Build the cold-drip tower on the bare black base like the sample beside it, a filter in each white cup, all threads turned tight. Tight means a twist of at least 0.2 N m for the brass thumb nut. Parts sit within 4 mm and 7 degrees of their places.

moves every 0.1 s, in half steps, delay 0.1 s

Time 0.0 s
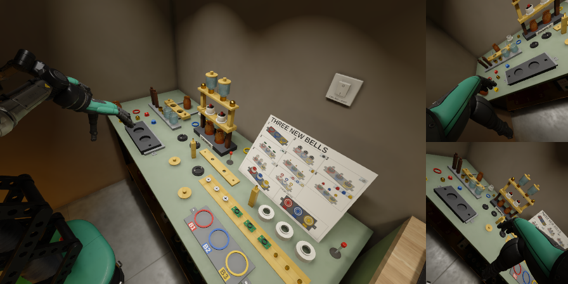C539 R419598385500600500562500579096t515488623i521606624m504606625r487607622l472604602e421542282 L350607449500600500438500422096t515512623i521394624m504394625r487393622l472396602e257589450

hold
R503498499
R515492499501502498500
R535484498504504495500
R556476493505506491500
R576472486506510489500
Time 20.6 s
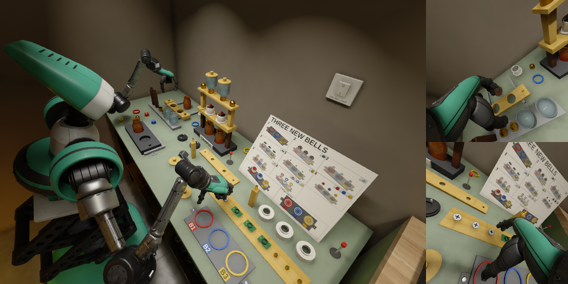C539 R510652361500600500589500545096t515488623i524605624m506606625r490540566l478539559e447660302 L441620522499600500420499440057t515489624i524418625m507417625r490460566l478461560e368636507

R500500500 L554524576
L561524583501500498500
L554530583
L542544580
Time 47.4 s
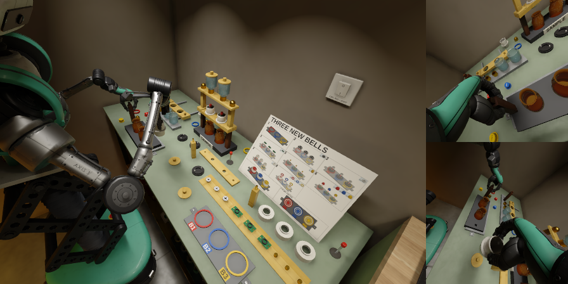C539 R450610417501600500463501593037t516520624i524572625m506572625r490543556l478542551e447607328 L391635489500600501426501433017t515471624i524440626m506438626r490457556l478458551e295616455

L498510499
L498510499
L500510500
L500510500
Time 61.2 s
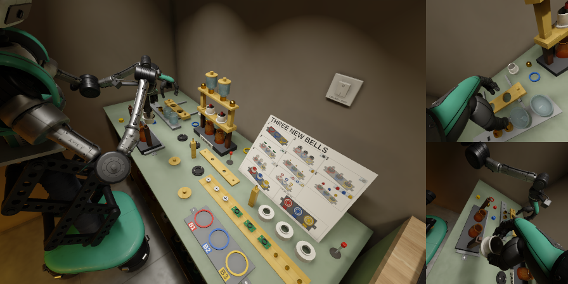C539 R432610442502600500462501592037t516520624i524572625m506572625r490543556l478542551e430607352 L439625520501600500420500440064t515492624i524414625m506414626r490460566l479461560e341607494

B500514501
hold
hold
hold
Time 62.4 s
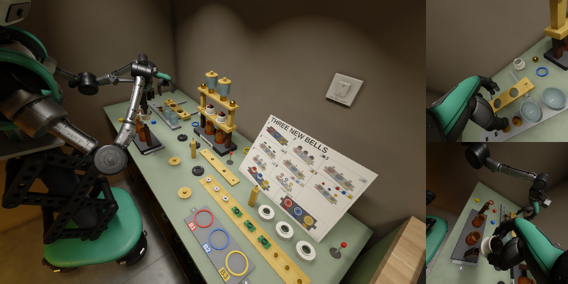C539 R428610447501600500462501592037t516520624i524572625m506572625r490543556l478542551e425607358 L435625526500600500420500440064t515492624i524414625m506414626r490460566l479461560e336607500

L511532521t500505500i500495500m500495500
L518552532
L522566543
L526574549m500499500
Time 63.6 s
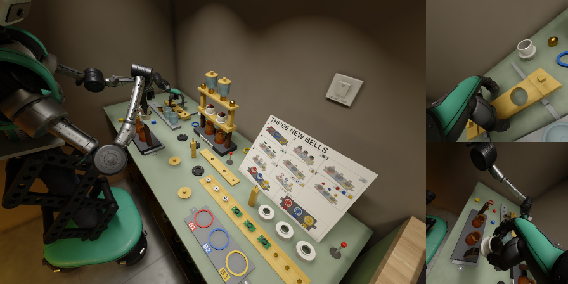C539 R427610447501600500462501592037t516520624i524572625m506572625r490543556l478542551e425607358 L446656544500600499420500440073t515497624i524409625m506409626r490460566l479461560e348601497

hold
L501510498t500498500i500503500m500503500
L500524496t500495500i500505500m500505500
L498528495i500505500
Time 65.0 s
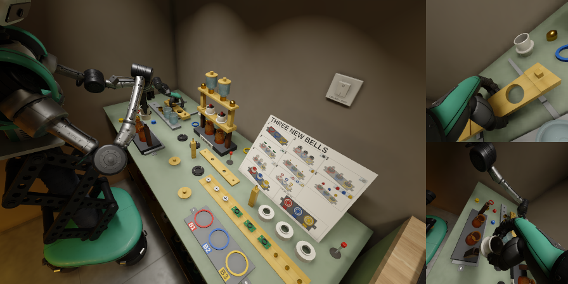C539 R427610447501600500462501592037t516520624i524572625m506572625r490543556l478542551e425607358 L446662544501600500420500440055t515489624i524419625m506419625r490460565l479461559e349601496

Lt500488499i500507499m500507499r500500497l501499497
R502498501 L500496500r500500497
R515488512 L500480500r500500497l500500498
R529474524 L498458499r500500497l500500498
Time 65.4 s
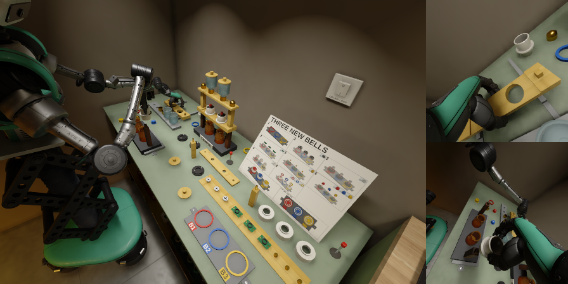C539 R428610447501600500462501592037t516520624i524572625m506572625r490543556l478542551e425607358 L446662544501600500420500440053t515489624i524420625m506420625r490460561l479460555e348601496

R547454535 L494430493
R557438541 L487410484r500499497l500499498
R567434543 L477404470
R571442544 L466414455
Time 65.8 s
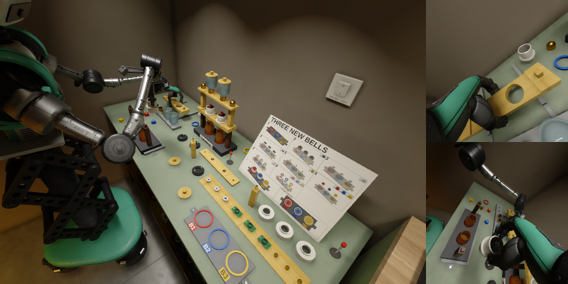C539 R437601454501600500462501592037t516520624i524572625m506572625r490543556l478542551e431602368 L444649542501600500420501440053t515489624i524420625m506420625r491460558l479460553e344603498

R564454546 L457430439r499499499l500499499e454524508
R551466545 L454442425
R541480539 L455454415
R532490529 L460460408r500499499l500499499
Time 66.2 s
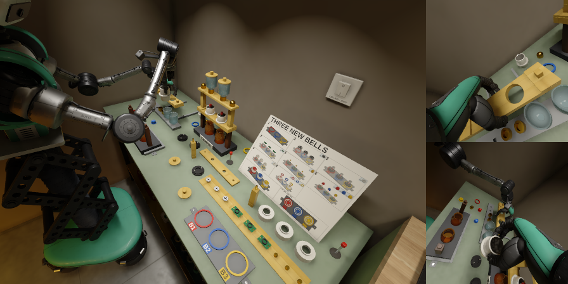C539 R451591464501600499462501592037t515520624i524572625m506572625r490543556l478542551e436591380 L436633530501600500420501440053t515489624i524420625m506420625r490458557l479459552e335608500

R518496515 L467464402
L470468399
L473470398
L473472398
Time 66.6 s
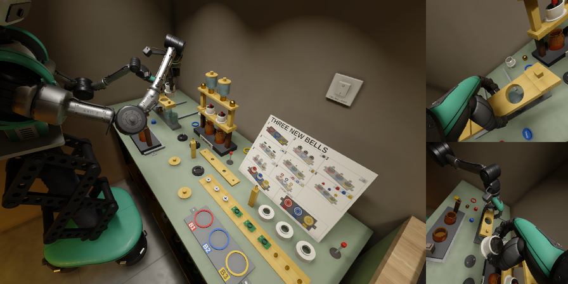C539 R455589468502600499462501593037t515520624i524572625m506572625r490543556l478542551e437588384 L428626510501600500420501440053t515489624i524420625m506420625r490458556l478458551e330614496

L471476397
L468480398
L464484398e500514477
L456488402
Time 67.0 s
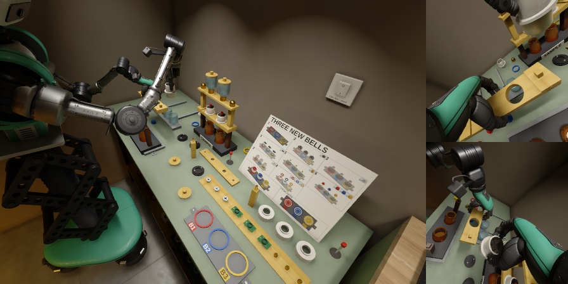C539 R455590468502600500462501593037t515520624i524572625m506572625r490543556l478542551e437588384 L421621489501600500420501440053t515489624i524420625m506420625r490458556l478458551e330617490

L450500412
L449510425
L461516445
L476520467
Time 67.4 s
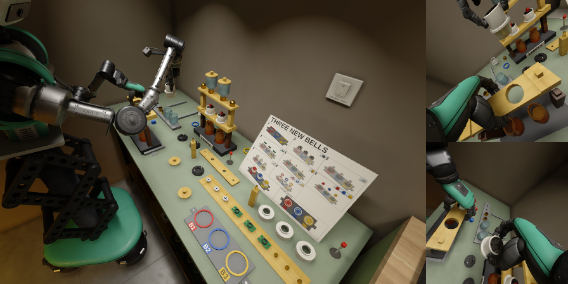C539 R455589468502600500462501593037t515520624i524572625m506572625r490543556l478542551e437588384 L411621471501600500420501440053t515489624i524420625m506420625r490458556l478458551e327621485

L489514485
hold
hold
hold
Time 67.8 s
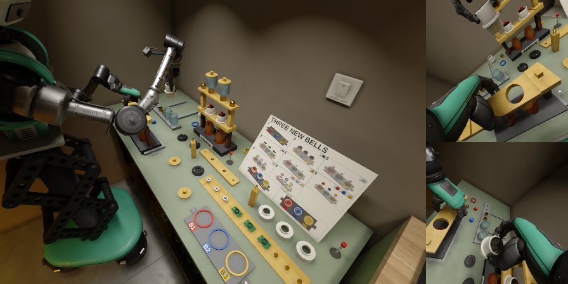C539 R455590468502600500462501593037t515520624i524572625m506572625r490543556l478542551e437588384 L408624466501600500420500440053t515489624i524420625m506420625r490458556l478458551e324623484

L501500498
L501502498
L501502498501500503500
hold
L498500499
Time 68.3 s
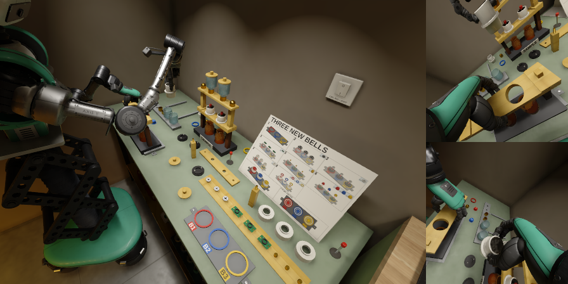C539 R455589468502600500462501593037t515520624i524572625m506572625r490543556l478542551e437588384 L408624466500600500420500440053t515489624i524420625m506420625r490458556l478458551e324623484

L498504499
L498508499
L500510500
L500510500
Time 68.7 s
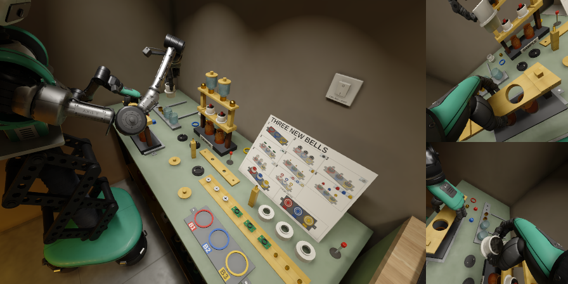C539 R455589468502600500462501593037t515520624i524572625m506572625r490543556l478542551e437588384 L408625466499600500420500440053t515489624i524420625m506420625r490458556l478458551e324623483

L500508500
L498508499
L498508499
L500508500
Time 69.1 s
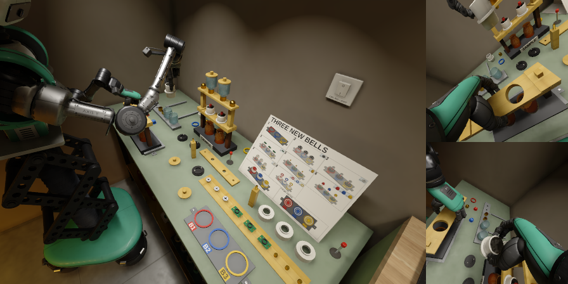C539 R455589468502600500462501593037t515520624i524572625m506572625r490543556l478542551e437588384 L408628466499600500420499440053t515489624i524420625m506420625r490458556l478458551e322623483

L500508500
L500506500
hold
hold
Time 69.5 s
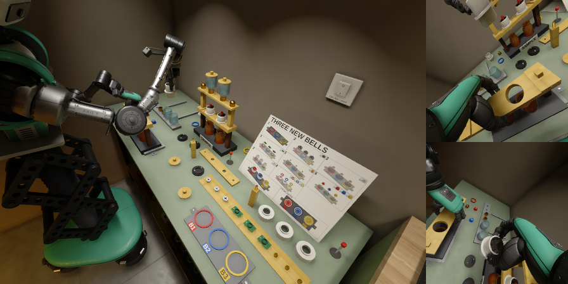C539 R455589468502600500462501593037t515520624i524572625m506572625r490543556l478542551e437588384 L408630466499600500420499440053t515489624i524420625m506420625r490458556l478458551e321623483

hold
Lt500494500i500503500m500503500
Lt499500500i500501500m500501500
Lt500501500i500499500m500499500
Lt500501500i500498500m500498500
L498482499t500501500i500497500m500497500
R496500499 L497464503t500502500i500497500m500497500
R482508495 L492452516499502497500t500506500i500493500m500493500r500500503l500502503
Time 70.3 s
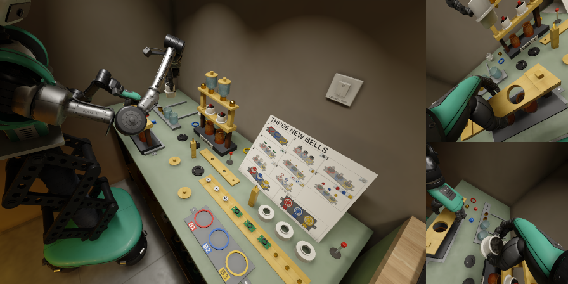C539 R455589468502600500462501593037t515520624i524572625m506572625r490543556l478542551e437588384 L408627466499600500420500440058t515491624i524418625m506417626r490458556l478458551e322623483

R462518492 L485450533497506497500t501500500i500499500m500499500r500501504l500501503e501488526
R433522490 L489444558493510495500r500502507l501502506
R411524487 L496440578491514495500l500501504
R403526478500500500500 L504440591489518494500t500498500r500500504l500500503
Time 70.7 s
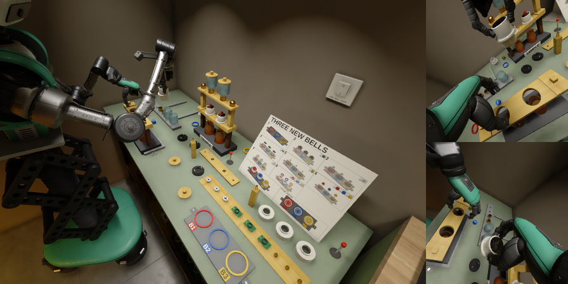C539 R445593466502600500462501593037t515520624i524572625m506572625r490543556l478542551e435593381 L406616475502600497417500444062t515492624i524415625m506415626r490459561l478460555e323621488

R406530471 L511440596488522493500r500500502l500500502
R411536470500500500500i498495500 L514440599486524492500r500500502
R416546472 L518440599484526492500r500500502
R433554479500500500500 L523442598484526492500r500500502l501500501
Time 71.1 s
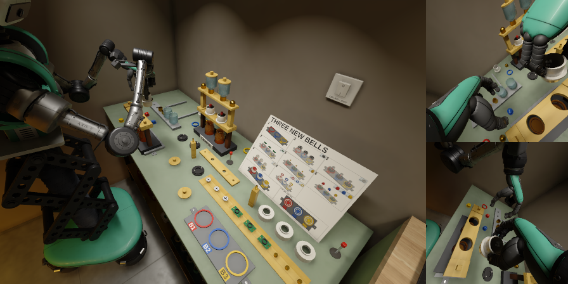C539 R425601461503600500462501592037t515520624i524573625m506572625r490543556l478542551e430602374 L409603495506599487409500459060t515491624i524416625m506416626r490460565l478460558e323616496

R452558486 L527444598481528493500
R473552492e475528476 L537444593481528493500
R488542498e480520484 L548444589483526494500l500501501
R498522499 L552442582484522496500
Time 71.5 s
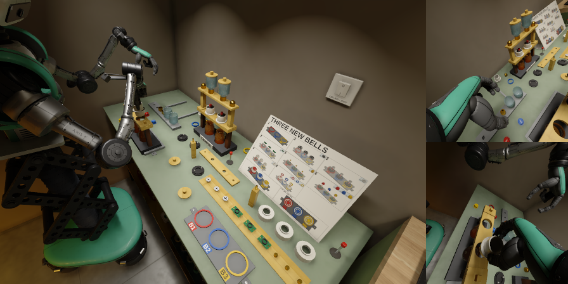C539 R415613458503600500462501592037t515520624i523573626m506572625r490543556l478542551e425609366 L416591515506596472402500479060t515491624i524416625m506416626r490460566l479460559e331606504

L553436576486520497500
R501500498 L543430566490518498500
L534428556492514499500
L521438540494510500500
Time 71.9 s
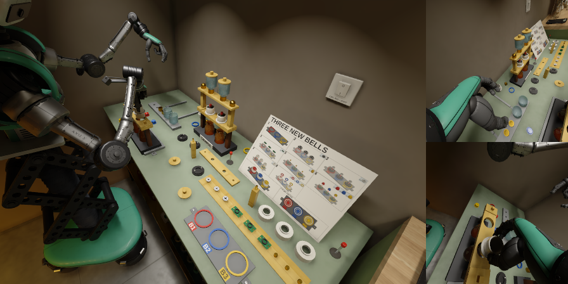C539 R416615458503600500462501592037t515520624i523573626m506572625r490543556l478542551e423610365 L425577530502592462400500495060t515491624i524416625m506416626r490460566l479461560e344586511

L511456528
L504478512500500500500
hold
L500500500
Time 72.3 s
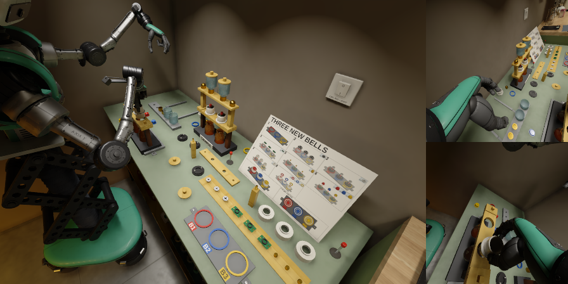C539 R415615458503600500462501592037t515520624i523573626m506572625r490543556l478542551e423610365 L428569535501591459400500498060t515491624i524416625m506416626r490460566l479461560e349572513

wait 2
R500500500499500504500
R499500502499500508500
hold
R500500500t499511498i500494499
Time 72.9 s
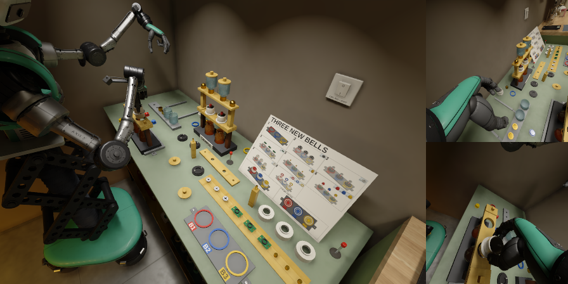C539 R415615458500600500462500592037t515520624i523573626m506572625r490543556l478542551e423610365 L428569535501591460400500498060t515491624i524416625m506416626r490460566l479461560e349572513

R500504500
R498508499
R498512499
R500512500
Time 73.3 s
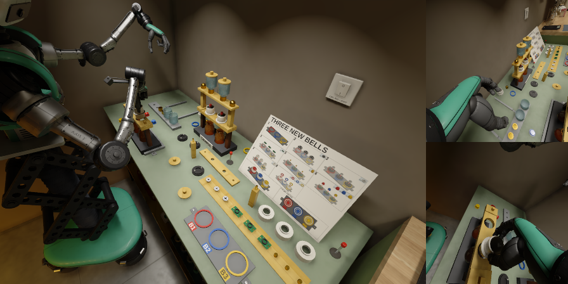C539 R415616458499600500462500592037t514520624i524572626m506572625r490543556l478542551e423611365 L428569535501591460400500498060t515491624i524416625m506416626r490460566l479461560e349572513

R500510500
R501510498
R501510498
R500510500
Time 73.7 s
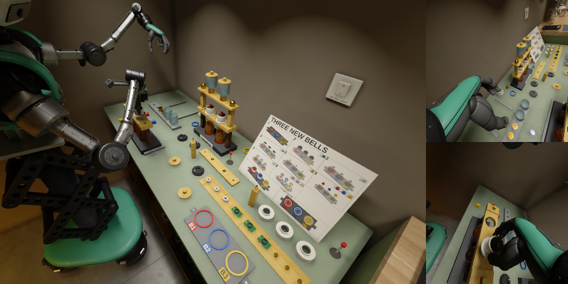C539 R415618458499600500462500592037t514520624i524572626m506572625r490543556l478542551e422611364 L428569535501591460400500498060t515491624i524416625m506416626r490460566l479461560e349572513

R500510500
R500510500
R500510500t502511498
R500510500
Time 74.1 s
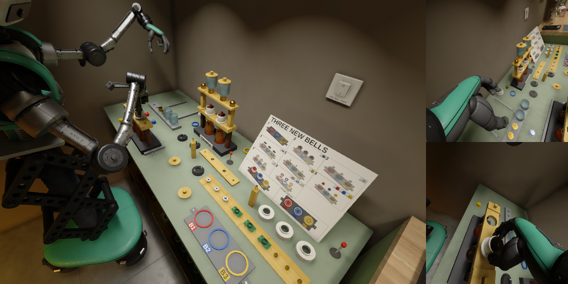C539 R416621458499600500462500592037t514520624i524572626m506572625r490543556l478542551e422612363 L428569535501591460400500498060t515491624i524416625m506416626r490460566l479461560e349572513

R498510499
R498510499
hold
hold
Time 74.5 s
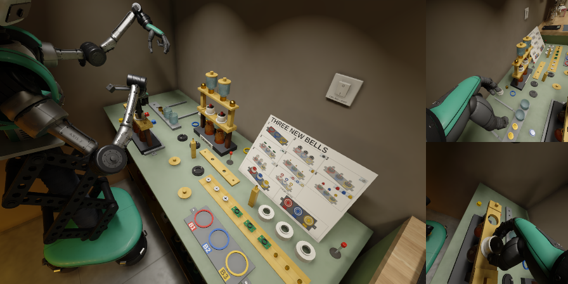C539 R415623458499600500462500592037t515520624i524572626m506572625r490543556l478542551e421612362 L428569535501591460400500498060t515491624i524416625m506416626r490460566l479461560e349572513

hold
Rt500506499i500497499m500498499
Rt500499500i500499500m500499500
Ri500501500m500501500
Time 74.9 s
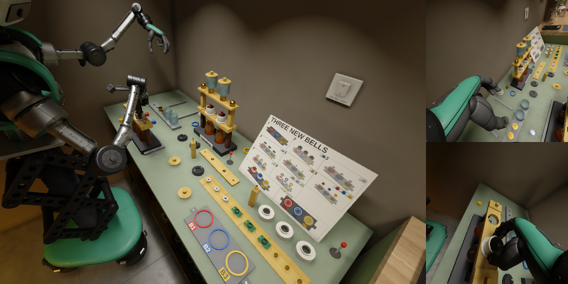C539 R415623458499600500462500592038t515520624i524573626m506572625r490543556l478542551e421612362 L428569535501591460400500498060t515491624i524416625m506416626r490460566l479461560e349572513

R500496500t500499500i500502500m500502500
R500484500t500499500i500503500m500503500
R503468499t500497500i500503500m500503500
R516454491500508500500t500492500i500509500m500508500r500498503l500499503
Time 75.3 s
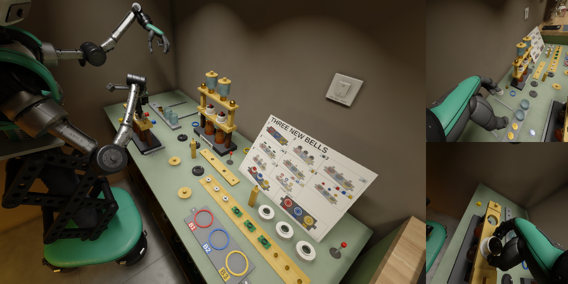C539 R416621458499600500462500592042t515518624i524575626m506575625r490543556l478542551e421612362 L428569535501591460400500498060t515491624i524416625m506416626r490460566l479461560e349572513

R534450479500518500500t500504500i500495500m500497500r500497510l501497509
R558448464500528500500m500495500
R573452453500534500500t500507500i500494500m500495500
R577464448498536499500t500505500i500495500m500494500
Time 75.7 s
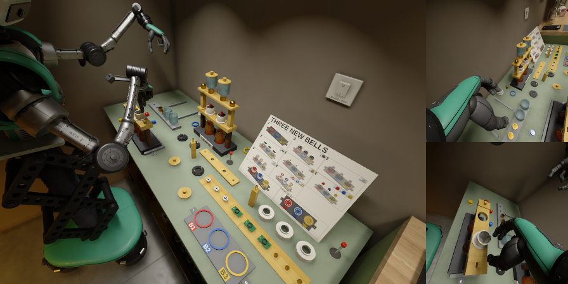C539 R425610453499600501476499597038t515519625i524572626m506573626r490540565l479539559e424609361 L428569535501591459400500498060t515491624i524416625m506416626r490460566l479461560e349572513

R575476449498538499500t500505500
R569486453499538497500
R565492454501538498500t500503499i499497499m500498499e493494461
R560496454500538500500t500502500i500499500m500499500e490496464
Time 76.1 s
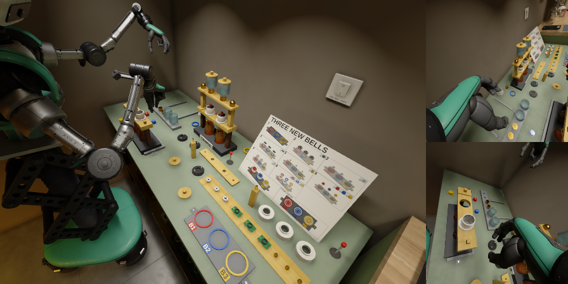C539 R440606442500600501504499600029t515524625i524569626m506569626r490540566l479539560e426605351 L428569535501591459400500498060t515491624i524416625m506416626r490460566l479461560e349572513

R559498456498538499500t500501500
R558498456498538499500i500501500
R556496453499540497500
R556494449499540497500
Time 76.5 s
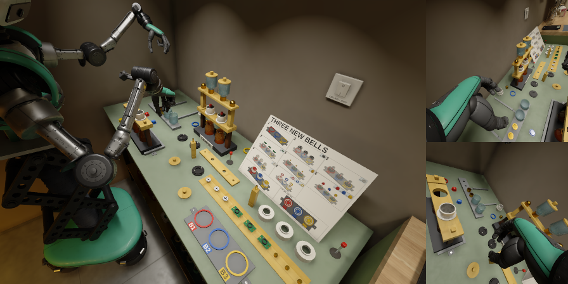C539 R453605433500600501532499595028t515525624i524568626m506568626r490540566l479539560e424604344 L428569535501591459400500498060t515491624i524416625m506416626r490460566l479461560e349572513

R557490445498538499500
R559482439498538499500
R559470435499538497500
R558454438499534497500
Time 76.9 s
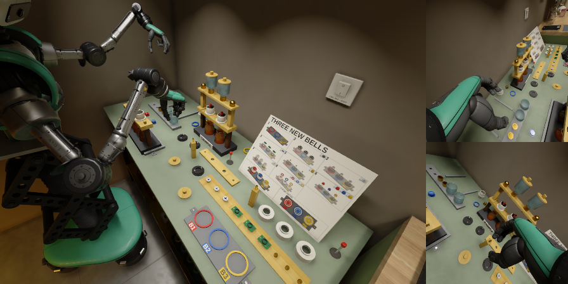C539 R466602420501600500557499582028t515525624i524569625m506568626r490540566l479539560e423601337 L428569535501591459400500498060t515491624i524416625m506416626r490460566l479461560e349572513

R553442450498530499500
R541446464500524500500
R526460478500516500500
R512478490
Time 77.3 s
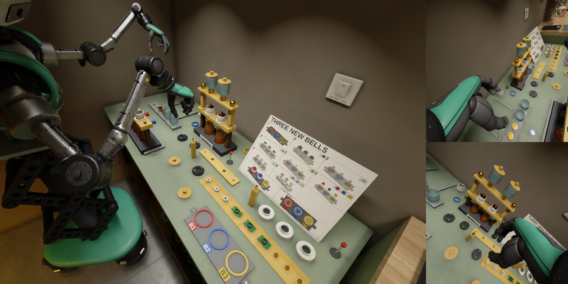C539 R476591411501600500573499569028t515525624i524569625m506568626r490540566l479539560e426596335 L428569535501591460400500498060t515491624i524416625m506416626r490460566l479461560e349572513

R503492497498502499500
hold
hold
B500499500
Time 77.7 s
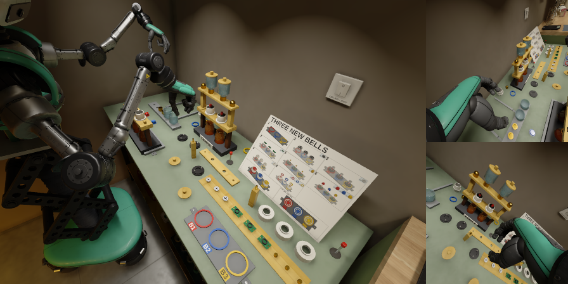C539 R477589410501600500574499567028t515525624i524569625m506568626r490540566l479539560e427594335 L428569535501591460400500498060t515491624i524416625m506416626r490460566l479461560e349572513

B501492500
B501480500
B502470500
R509504488 B502471500
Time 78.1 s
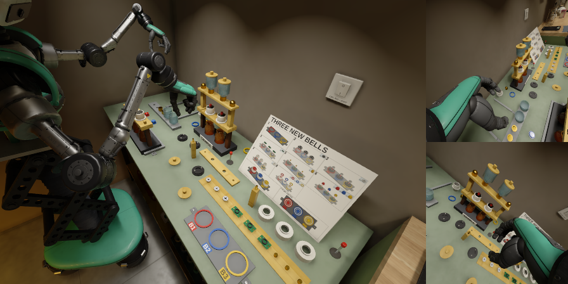C539 R479589407502600499574499567028t515525624i524569625m506568626r490540566l479539560e429594332 L430569532502591459400501498060t515491624i524416625m506416626r490460566l479461560e351572510

B502482500
hold
hold
hold
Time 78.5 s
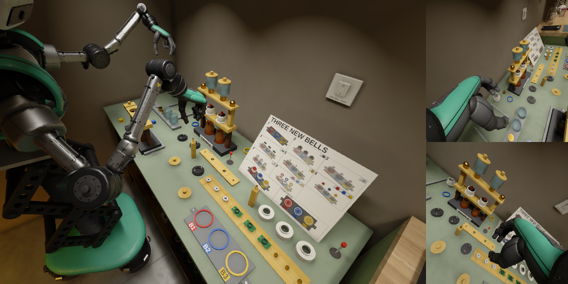C539 R486590399501600500574499567028t515525624i524569625m506568626r490540566l479539560e435594326 L437569524501592460400500498060t515491624i524416625m506416626r490460566l479461560e357572504

hold
hold
hold
hold
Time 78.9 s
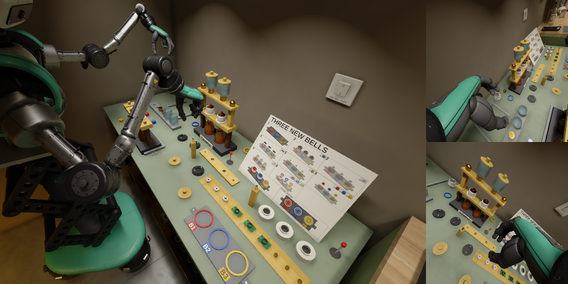C539 R485590401501600500574499567028t515525624i524569625m506568626r490540566l479539560e435594326 L436569526501591460400500498060t515491624i524416625m506416626r490460566l479461560e356572505

hold
hold
hold
hold
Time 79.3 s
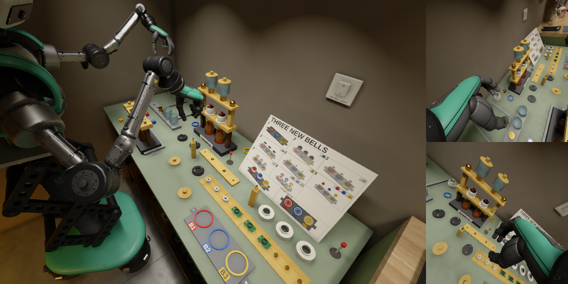C539 R485589401501600499574499567028t515525624i524569625m506568626r490540566l479539560e435594326 L435569527501591459400500498060t515491624i524416625m506416626r490460566l479461560e357572504

R501508498e501506498 L503506499e502508501
R500518500e501514496 L500518500e504522501
R499530502e503526497 L499532502e505538504
R501538503e505534498 L501540503e506548507
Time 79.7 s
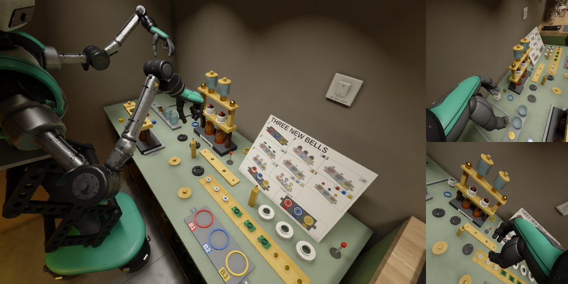C539 R485592401501600499574499567028t515525624i524569625m506568626r490540566l479539560e435596326 L436571526501591460400500498060t515491624i524416625m506416626r490460566l479461560e357574504

R502548501499500502500e505542498 L502550501499500502500e506556507
R503554499e502546494 L502556501e504562506
R501548498e501544496 L500548500e505560508
R498542499e505544498 L500542500e505556508
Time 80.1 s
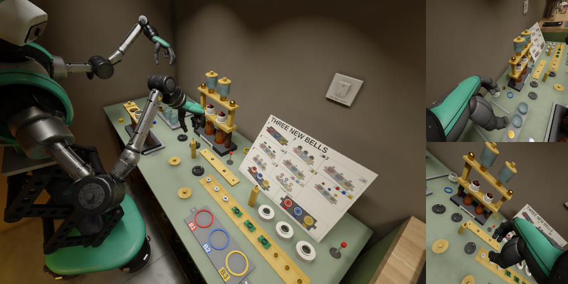C539 R485603401500600499574500567028t515525624i524569625m506568626r490540566l479539560e435604325 L436583527500591459400499498060t515491624i524416625m506416626r490460566l479461560e358586506

R500542500e505544498 L500542500e507556509
R500542500e506544500 L500542500e507556509
R500540500e508544501 L500542500e507556509
R500542500e508544501 L500542500e507556509
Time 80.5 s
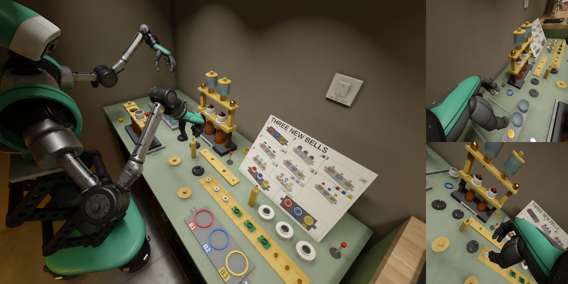C539 R485613401500600499574500567028t515525624i524569625m506568626r490540566l479539560e436614324 L436592527500591460400499498060t515491624i524416625m506416626r490460566l479461560e359598507

R500542500e508544501 L500540500e509556510
R500540500e508546501 L500540500498500499500e508554512
R500542500e507546503 L500542500e508556512
R500544500498500499500e507548503 L500542500e508556512
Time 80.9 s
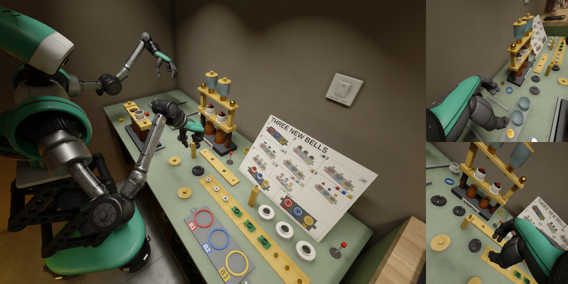C539 R485622401500600499574500567028t515525624i524569625m506568626r490540566l479539560e438624324 L436602527500591459400499498060t515491624i524416625m506416626r490460566l479461560e361611510

R500542500e508546501 L500540500e508556512
R498538499e510546502 L500538500e510554512
R498540499e509548504 L498540499e510556512
R500538500e511548504 L499538497e510554512
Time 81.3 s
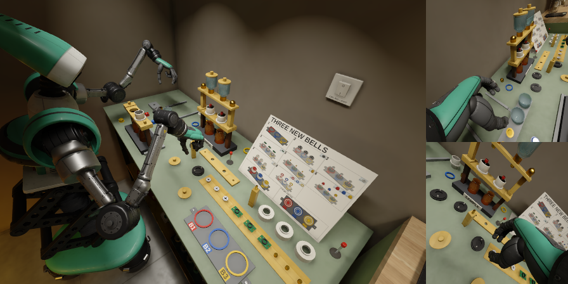C539 R485631401501600499574500567028t515525624i524569625m506568626r490540566l479539560e439634325 L436611527501591459400500497060t515491624i524416625m506416626r490460566l479461560e362623512

R501536498e509548504 L501536498e510554512
R499538497e509548504 L498536499e510552514
R498536499e511548504 L496534499e510552514
R498528499e516542504 L498526499e513546516
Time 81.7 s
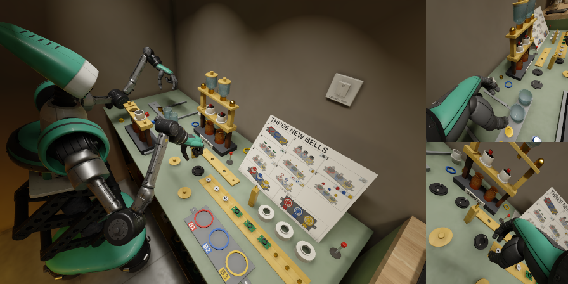C539 R485639401501600499574500567028t515525624i524569625m506568626r490540566l479539560e441645326 L436619526500591459400499497060t515491624i524416625m506416626r490460566l479461560e364635515

R498518499501500498500e518534503 L498514499e513536516
R498506499e511518500 L496502499501500498500e507518511
R499496497e503502499 L497496497e500504504
hold
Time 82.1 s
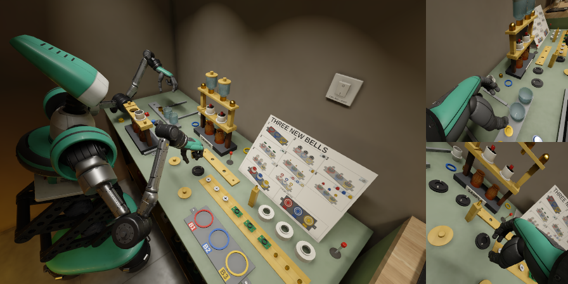C539 R485642401502600499574499567028t515525624i524569625m506568626r490540566l479539560e444652326 L436621526501591459400500497060t515491624i524416625m506416626r490460566l479461560e367643518

R498504499
hold
hold
L500500500e485494511
